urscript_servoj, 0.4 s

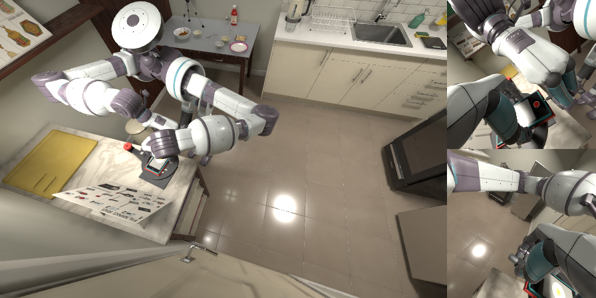R joints 133 -1 -81 103 107 -59 0, 392 363 1176, -1 -2 -100, -28 96 -1, 11, tips 22 41 153, 34 74 154, 10 72 154. L joints -8 92 58 117 132 -82 -48, 493 381 1178, 0 -4 -100, -15 99 -4, 68, tips 22 -16 153, 30 -104 154, 6 -104 155. Torso joints 421. Base. Camera 609 817 1826, -40 -30 -87, -56 83 -3
servoj([2.3278, -0.0168, -1.4063, 1.8023, 1.8748, -1.0306, -0.0047]) # right
rq_move(230) # right
set_thumb([0.022, 0.041, 0.153]) # right
set_index([0.034, 0.074, 0.154]) # right
set_middle([0.010, 0.072, 0.154]) # right
servoj([-0.1405, 1.6068, 1.0167, 2.0415, 2.2993, -1.4389, -0.8349]) # left
rq_move(110) # left
set_thumb([0.022, -0.016, 0.153]) # left
set_index([0.030, -0.104, 0.154]) # left
set_middle([0.006, -0.104, 0.155]) # left
set_torso([0.421])
set_base([0.000, 0.000, 0.0000])

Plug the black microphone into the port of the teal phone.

servoj([2.3192, -0.0176, -1.4067, 1.7789, 1.8803, -1.0395, -0.0302]) # right
rq_move(254) # right
set_thumb([0.025, 0.073, 0.140]) # right
set_index([0.032, 0.059, 0.148]) # right
set_middle([0.008, 0.056, 0.146]) # right
servoj([-0.1381, 1.6003, 1.0174, 2.0471, 2.2964, -1.4433, -0.8306]) # left
rq_move(143) # left
set_thumb([0.023, -0.033, 0.151]) # left
set_index([0.030, -0.091, 0.153]) # left
set_middle([0.006, -0.096, 0.154]) # left
set_base([0.000, 0.000, 0.0001])
